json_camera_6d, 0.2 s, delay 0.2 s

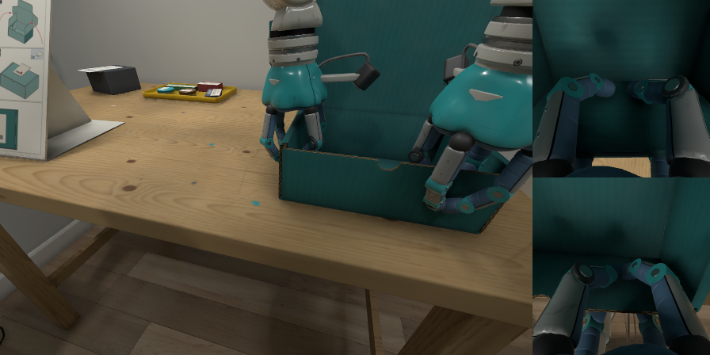R 184 21 241, 0 80 60, 54 50 -68, 0, tips 0 -6 121, 7 0 121, 0 8 123, -7 0 122. L 45 -35 351, 9 85 52, 48 42 -77, 23, tips 0 17 120, 17 0 120, 0 -20 120, -19 0 119. Base. Head 9 33. Camera 193, 0 -84 -55
{"right": {"position": [0.184, 0.021, 0.241], "rotation": [0.843, -0.324, 0.429, 0.538, 0.504, -0.676], "gripper": 0.000, "thumb": [0.000, -0.006, 0.121], "index": [0.007, 0.000, 0.121], "middle": [0.000, 0.008, 0.123], "ring": [-0.007, 0.000, 0.122]}, "left": {"position": [0.045, -0.035, 0.351], "rotation": [0.873, -0.322, 0.366, 0.478, 0.421, -0.771], "gripper": 0.023, "thumb": [0.000, 0.017, 0.120], "index": [0.017, 0.000, 0.120], "middle": [0.000, -0.020, 0.120], "ring": [-0.019, 0.000, 0.119]}, "base": [0.000, 0.000, 0.000], "head": [0.160, 0.580]}

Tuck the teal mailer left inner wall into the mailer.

{"right": {"position": [0.186, 0.029, 0.247], "rotation": [0.840, -0.326, 0.433, 0.542, 0.498, -0.677], "gripper": 0.000, "thumb": [0.000, 0.017, 0.102], "index": [-0.026, 0.000, 0.090], "middle": [0.002, -0.029, 0.086], "ring": [0.028, 0.000, 0.088]}, "left": {"position": [0.047, -0.034, 0.353], "rotation": [0.873, -0.322, 0.365, 0.477, 0.418, -0.773], "gripper": 0.000, "thumb": [0.000, 0.006, 0.114], "index": [0.000, 0.001, 0.110], "middle": [0.000, 0.000, 0.108], "ring": [-0.001, 0.001, 0.109]}, "base": [0.000, 0.000, 0.000], "head": [0.161, 0.580]}
